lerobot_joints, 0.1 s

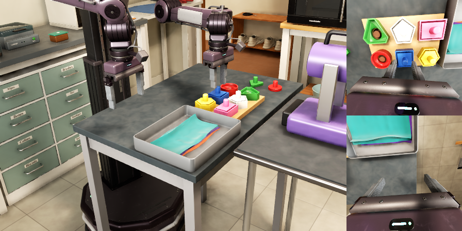R joints 65 47 -91 101 -74 -20 126, 417 -197 135, 0 0 -100, 26 -97 0, 110. L joints 2 -5 4 92 -56 -96 58, 437 160 89, 0 0 -100, 11 -99 0, 40. Torso joints 906. Base. Camera 1307 -673 570, -72 52 -45, 60 80 -5
{"right_j1.pos": 65.2, "right_j2.pos": 47.0, "right_j3.pos": -91.2, "right_j4.pos": 100.9, "right_j5.pos": -73.6, "right_j6.pos": -20.1, "right_j7.pos": 126.3, "right_grip.pos": 100, "left_j1.pos": 2.3, "left_j2.pos": -5.0, "left_j3.pos": 4.3, "left_j4.pos": 91.6, "left_j5.pos": -56.1, "left_j6.pos": -96.0, "left_j7.pos": 58.1, "left_grip.pos": 36, "t1.pos": 906.3, "forward.pos": 0.0, "left.pos": 0.0, "turn_left.pos": 0.0}

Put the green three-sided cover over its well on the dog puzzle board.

{"right_j1.pos": 65.2, "right_j2.pos": 47.0, "right_j3.pos": -91.2, "right_j4.pos": 100.9, "right_j5.pos": -73.6, "right_j6.pos": -20.1, "right_j7.pos": 126.3, "right_grip.pos": 100, "left_j1.pos": 1.7, "left_j2.pos": -6.5, "left_j3.pos": 7.2, "left_j4.pos": 93.7, "left_j5.pos": -56.5, "left_j6.pos": -97.9, "left_j7.pos": 56.4, "left_grip.pos": 36, "t1.pos": 906.3, "forward.pos": 0.0, "left.pos": 0.0, "turn_left.pos": 0.0}
